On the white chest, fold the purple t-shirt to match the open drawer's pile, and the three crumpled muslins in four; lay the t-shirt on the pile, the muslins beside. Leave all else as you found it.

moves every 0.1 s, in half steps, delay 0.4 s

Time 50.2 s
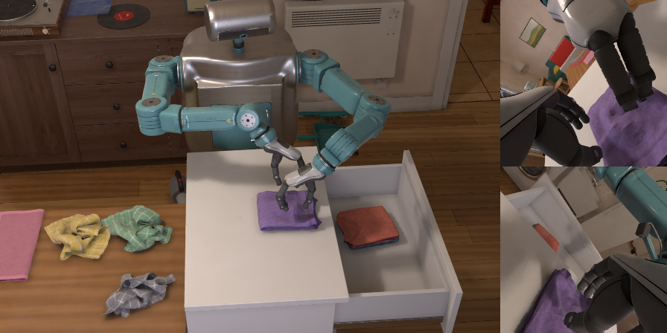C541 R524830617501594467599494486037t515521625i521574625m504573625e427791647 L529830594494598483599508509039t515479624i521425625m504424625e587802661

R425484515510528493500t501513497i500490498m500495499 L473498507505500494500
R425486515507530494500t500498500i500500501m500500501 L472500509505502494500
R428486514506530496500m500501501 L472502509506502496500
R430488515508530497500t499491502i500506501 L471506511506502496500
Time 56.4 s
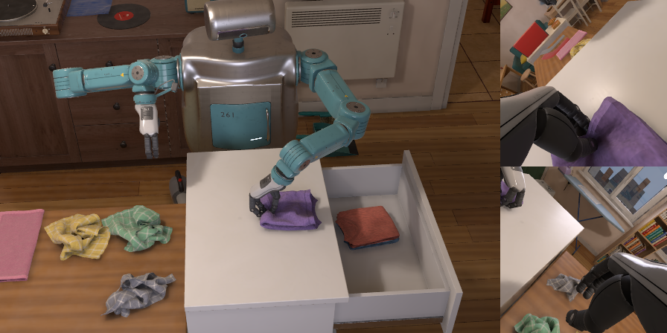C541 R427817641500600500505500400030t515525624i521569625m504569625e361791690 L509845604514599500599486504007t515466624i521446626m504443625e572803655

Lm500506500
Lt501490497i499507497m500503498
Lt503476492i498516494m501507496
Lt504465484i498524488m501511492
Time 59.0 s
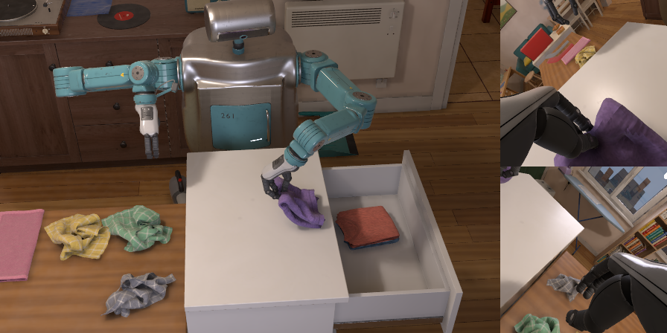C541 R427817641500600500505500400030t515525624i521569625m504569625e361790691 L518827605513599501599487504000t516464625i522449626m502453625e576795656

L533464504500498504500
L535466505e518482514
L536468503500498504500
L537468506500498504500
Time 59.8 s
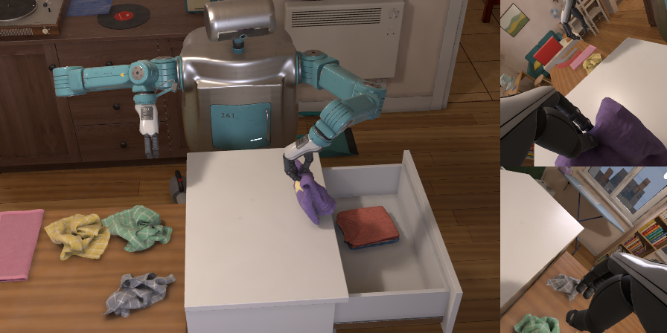C541 R427817641500600500505500400030t515525624i521569625m504569625e361790691 L532812606506600501600494506000t516464625i522449626m502453625e583789660

L533478510499498502500
L523484508501500503500
L514492504501500503500
hold
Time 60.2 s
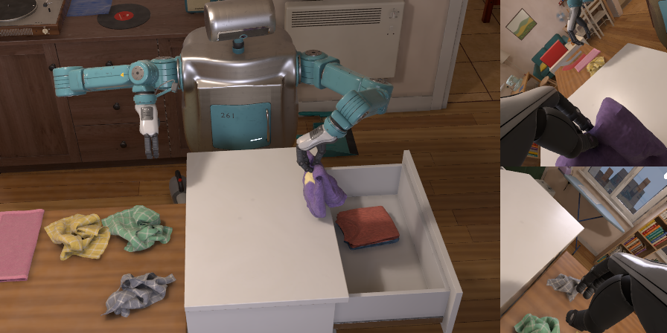C541 R427817641500600500505500400030t515525624i521569625m504569625e361790691 L538807608502600500600498508000t516464625i522449626m502453625e588788663

hold
hold
hold
hold
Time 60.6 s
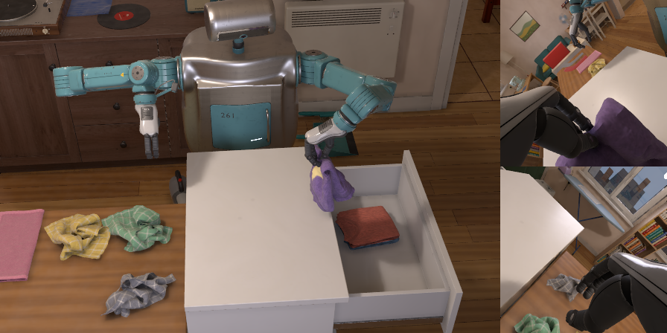C541 R427817641500600500505500400030t515525624i521569625m504569625e361790691 L544803609500600500600500509000t516464625i522449626m502453625e591788665

hold
hold
hold
hold
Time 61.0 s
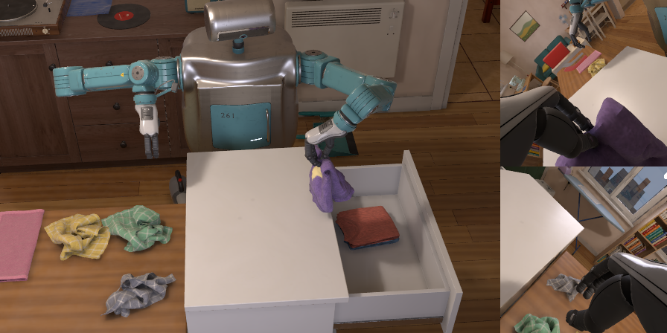C541 R427817641500600500505500400030t515525624i521569625m504569625e361790691 L544803609500600501600500509000t516464625i522449626m502453625e591788665

hold
hold
hold
hold
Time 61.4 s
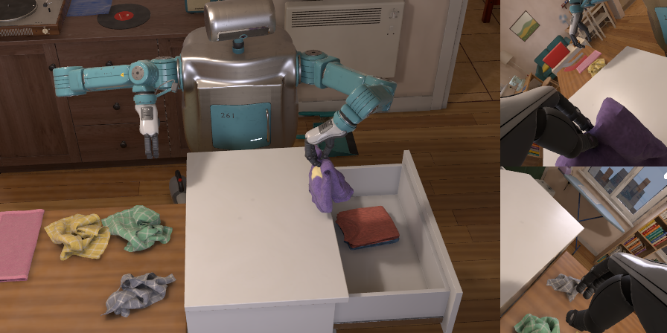C541 R427817641500600500505500400030t515525624i521569625m504569625e361790691 L544803609500600501600500509000t516464625i522449626m502453625e591788665

hold
hold
hold
hold
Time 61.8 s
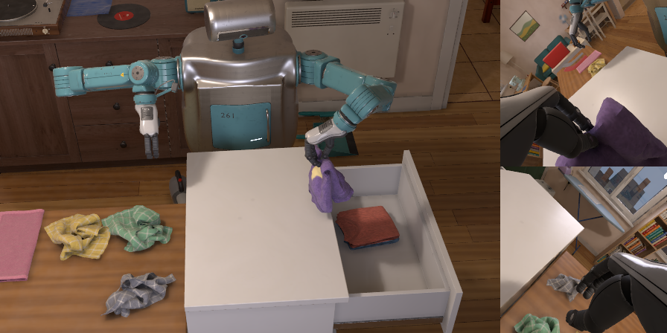C541 R427817641500600500505500400030t515525624i521569625m504569625e361790691 L544803609500600501600500509000t516464625i522449626m502453625e591788665

hold
hold
L513500506498500504500
L528500510498500510500
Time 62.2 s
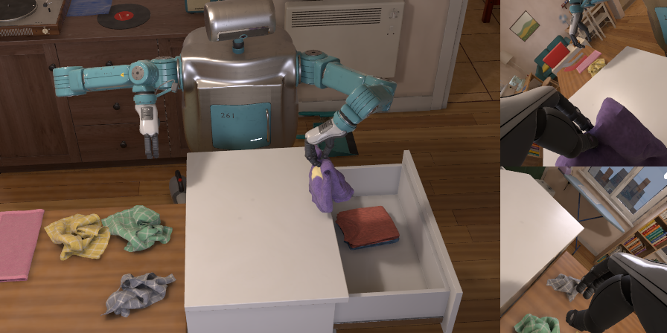C541 R427817641500600500505500400030t515525624i521569625m504569625e361790691 L544803609500600501600500509000t516464625i522449626m502453625e591788665

L545502516499500517500e543516532
L556502521499500522500
L559502524498500523500
L557504525498500523500
L553506524498500523500
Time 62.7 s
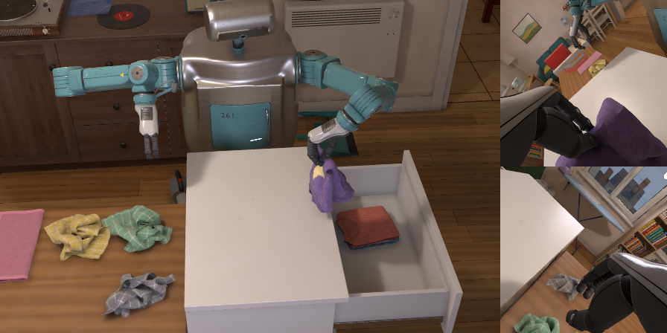C541 R427817641500600500505500400030t515525624i521569625m504569625e361790691 L546803610497600500600503509000t516464625i522448626m502453625e594789667

L551508523498500523500
L549508522498500523500
L547510523498500523500
L547516523498500525500
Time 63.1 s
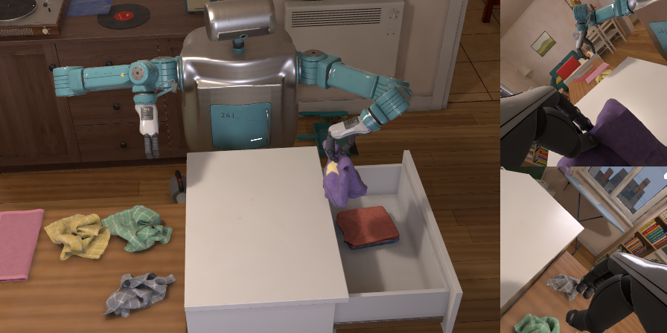C541 R427817641500600500505500400030t515525624i521569625m504569625e361790691 L557804615481598498598519509000t516464625i522448626m502453625e604794675

L546522525497500527500
L546532525498500530500
L543542526498500530500
L536550523498500530500e519530541
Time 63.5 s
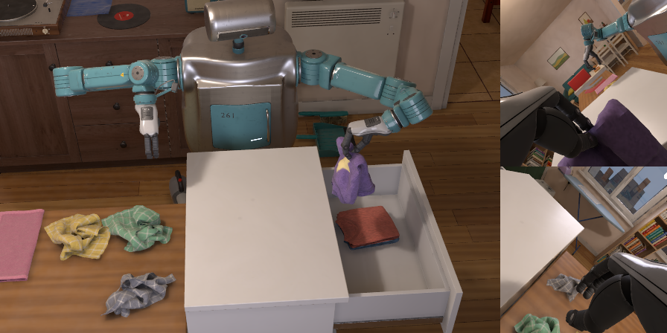C541 R427817641500600500505500400030t515525624i521569625m504569625e361790691 L567805620464593497593536509000t516463625i522448626m502453625e610800682

L529552519499500528500e514526533
L518552513498500523500e506530520
L508552508498500519500e501536512
L502554505500502515500e497536507
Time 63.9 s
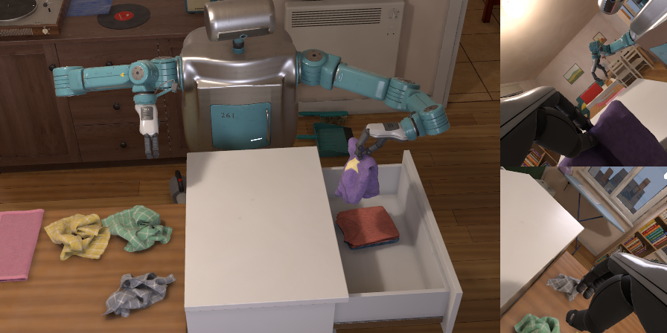C541 R427817641500600500505500400030t515525624i521569625m504569625e361790691 L576811625446584495583555508000t516463624i522448626m502453625e616807691

L500556504500502511500e494538504
L501556503500500511500e492540503
L501558503500500511500e490540502
L502548501499500508500e489536500
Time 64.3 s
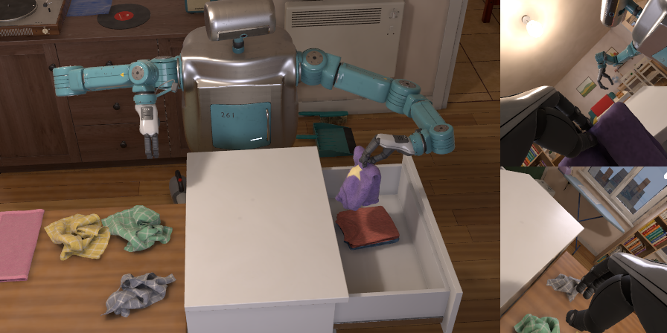C541 R427817641500600500505500400030t515525624i521569625m504569625e361790691 L580822628432573493572569507000t516463624i522448626m502453625e618814697

L500536500499500506500e488530497
L500518500e492518499
Le498506499
L500500500
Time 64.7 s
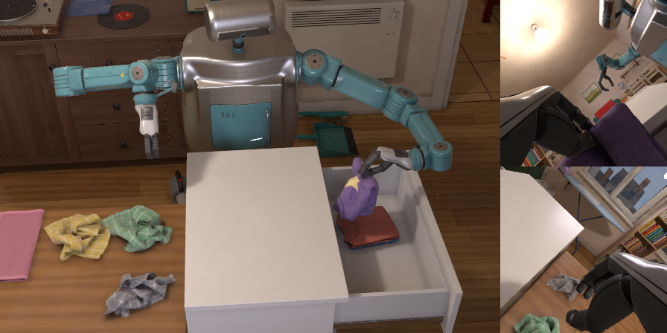C541 R427817641500600500505500400030t515525624i521569625m504569625e361790691 L580834629426567493566575507000t516462624i522448626m502453625e616822697

hold
hold
hold
hold
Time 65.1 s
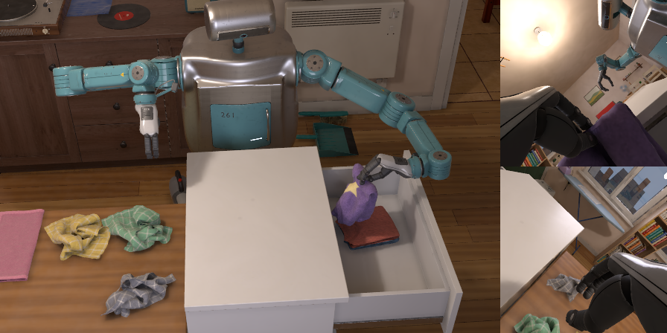C541 R427817641500600500505500400030t515525624i521569625m504569625e361790691 L580838629424564493564577506000t516462624i522448626m502453625e615826697

hold
hold
hold
hold
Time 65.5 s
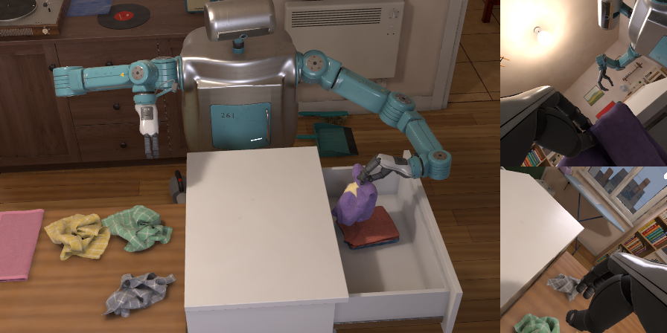C541 R427817641500600500505500400030t515525624i521569625m504569625e361790691 L580838629424564493564576506000t516462624i522448626m502453625e615826697

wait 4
L487502499
L474504495
L464508493499500497500e493518501
L460512491500498496500e491526500
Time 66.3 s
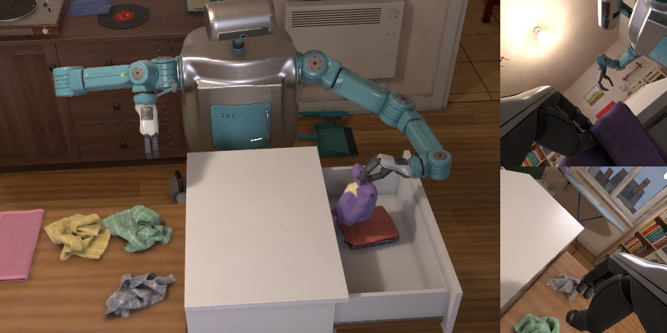C541 R427817641500600500505500400030t515525624i521569625m504569625e361790691 L580838629424565493564576506000t516462624i522448626m502453625e615826697

L466518492e488526501
L478522495501498498500e488526501
L490528498500498496500e489524500
L498534499501498494500
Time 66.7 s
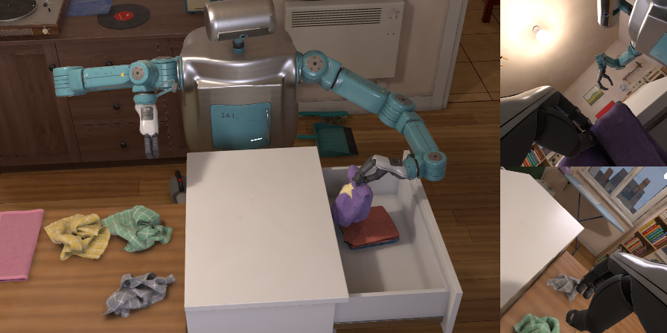C541 R427817641500600500505500400030t515525624i521569625m504569625e361790691 L575839628424565493565576506000t516462624i522448626m502453625e614828697

L506534501501500492500
L513530501501500492500
L519522502500500489500
L527516503501498487500
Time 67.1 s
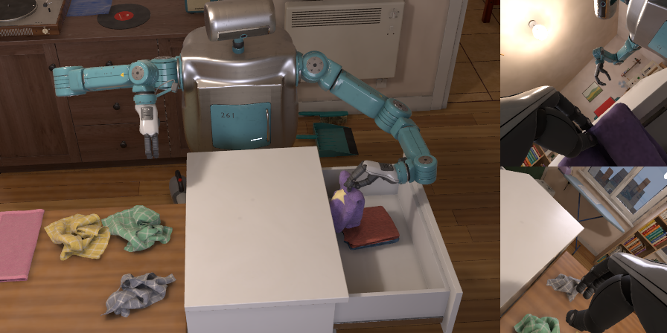C541 R427817641500600500505500400030t515525624i521569625m504569625e361790691 L570844626426567492567574507000t516462624i522448626m502453625e612833697

L535510505502498486500
L541510507502500486500
L542510508502500486500
L541510507502498486500
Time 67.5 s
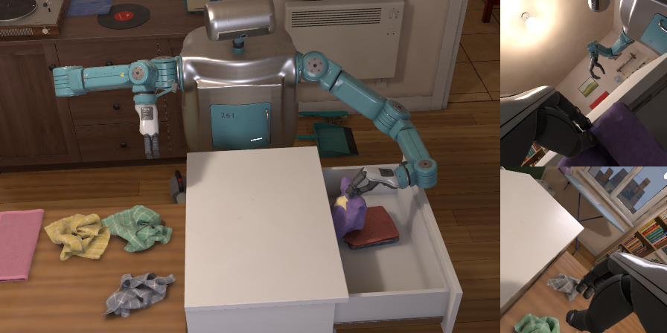C541 R427817641500600500505500400030t515525624i521569625m504569625e361790691 L573850627431572492571570508000t516462624i522448626m502453625e612834697

L537512506502498481500
L532514506503498477500
L531516505504498476500
L531516505503500473500
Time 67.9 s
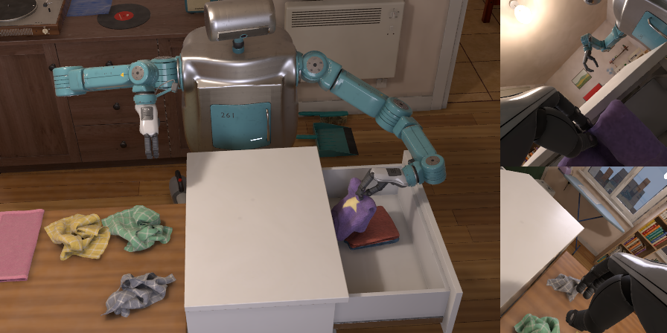C541 R427817641500600500505500400030t515525624i521569625m504569625e361790691 L581853628438578493578562510000t516462624i522448626m502453625e613831698

L528520506503500473500e511476505
L526520505503498473500
L522516505503498477500
L516512503503500484500
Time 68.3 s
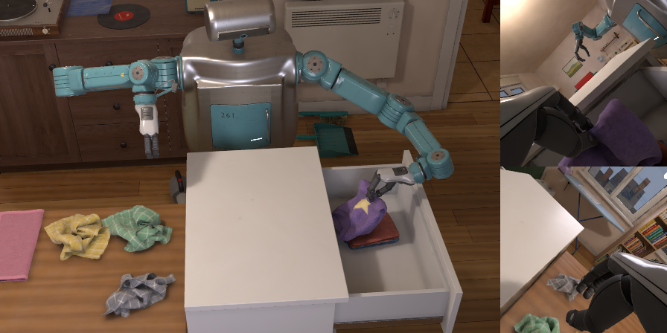C541 R427817641500600500505500400030t515525624i521569625m504569625e361790691 L589856629451587494586549512000t516463624i522448626m502453625e615828698

L508508501501500492500
hold
hold
hold
